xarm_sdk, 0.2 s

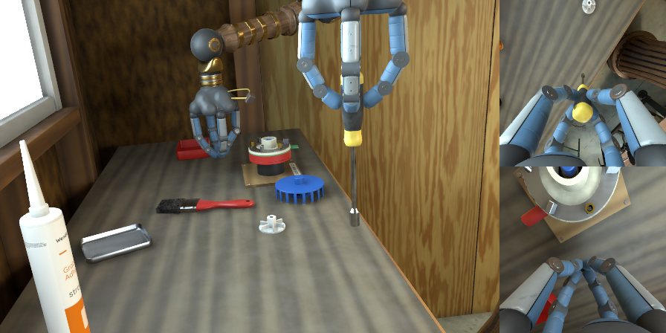R 751 -386 1008, -1 1 -100, 99 17 -1, 6, tips 0 -12 179, 12 0 179, 0 14 179, -14 -1 179. L 617 249 1249, 0 0 -100, -38 -92 0, 26, tips 0 23 177, 22 0 178, 1 -23 178, -21 0 177. Base. Camera 863 868 1383, -14 -94 -32, -98 18 -9
right.set_servo_cartesian([750.5, -385.7, 1008.3, -179.6, -0.6, 99.9])
right.set_gripper_position(27)
right.move_thumb(0.0, -11.9, 178.7)
right.move_index(11.6, -0.4, 178.8)
right.move_middle(0.0, 13.9, 178.7)
right.move_ring(-13.8, -0.5, 179.4)
left.set_servo_cartesian([617.2, 249.2, 1249.4, -180.0, -0.2, -22.6])
left.set_gripper_position(115)
left.move_thumb(0.0, 23.3, 177.2)
left.move_index(22.0, 0.2, 177.5)
left.move_middle(0.8, -22.7, 177.7)
left.move_ring(-21.2, -0.3, 177.1)
base.move(0.0, 0.0, 0.0)

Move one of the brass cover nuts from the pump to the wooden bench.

right.set_servo_cartesian([757.2, -388.2, 976.1, -180.5, -0.1, 99.4])
right.set_gripper_position(0)
right.move_thumb(0.0, -6.0, 175.3)
right.move_index(2.8, -1.0, 173.5)
right.move_middle(-1.0, 5.2, 174.0)
right.move_ring(-3.0, -0.4, 173.5)
left.set_servo_cartesian([617.5, 249.0, 1249.7, -180.0, -0.2, -22.6])
left.set_gripper_position(50)
left.move_thumb(0.0, 9.7, 169.4)
left.move_index(3.1, -1.9, 167.5)
left.move_middle(2.4, 0.3, 163.8)
left.move_ring(-4.4, 0.0, 167.3)
base.move(0.0, 0.1, 0.0)
